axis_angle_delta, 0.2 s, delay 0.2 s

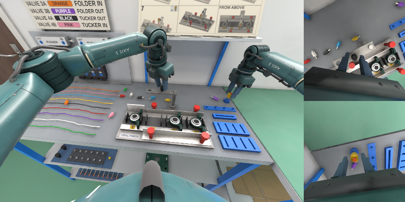R 578 -431 61, 0 0 -100, -99 10 0, 40. L 532 -47 139, 18 -19 -97, -72 -69 0, 31. Base. Head 0 41. Camera 114 0 412, 75 0 -66, 0 -100 0

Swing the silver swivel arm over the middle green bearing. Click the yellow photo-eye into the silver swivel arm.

right position: 0.0 0.0 -0.7
left position: 0.0 0.0 -0.7; rotation: -0.26 -0.92 -0.28 0.1
base: 0.0 0.0 0.0
